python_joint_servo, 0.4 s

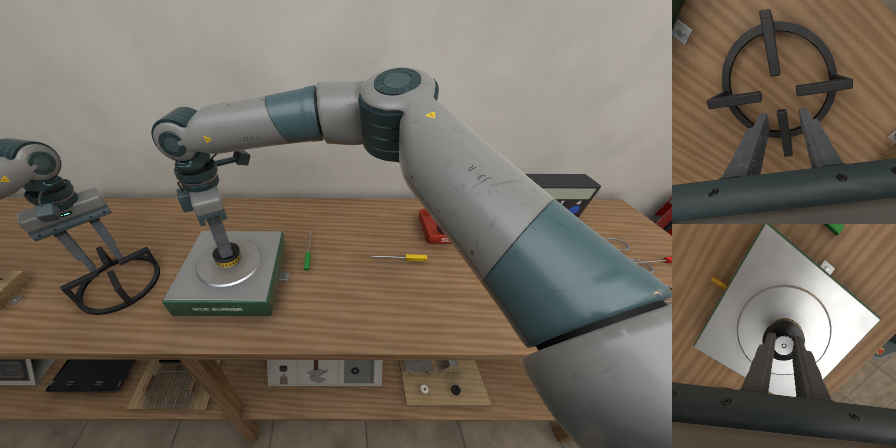R joints 103 -1 -103 75 -74 80 150, 623 111 105, 0 0 -100, -97 -23 0, 23. L joints 89 46 -90 75 -91 89 -122, 706 399 53, 0 0 -100, -50 87 0, 42. Torso joints 690. Base. Head -15 40. Camera 139 -19 544, 74 -19 -65, -25 -97 0
right.servo_j([1.794, -0.013, -1.803, 1.309, -1.294, 1.400, 2.618])
right.gripper.move(0.023)
left.servo_j([1.554, 0.811, -1.565, 1.305, -1.583, 1.561, -2.124])
left.gripper.move(0.042)
torso.move(0.690)
base.move(0.000, 0.000, 0.000)
head.move(-0.255, 0.702)

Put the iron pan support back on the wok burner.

right.servo_j([1.795, -0.015, -1.804, 1.306, -1.292, 1.401, 2.629])
right.gripper.move(0.000)
left.servo_j([1.555, 0.811, -1.565, 1.309, -1.583, 1.562, -2.120])
head.move(-0.254, 0.701)
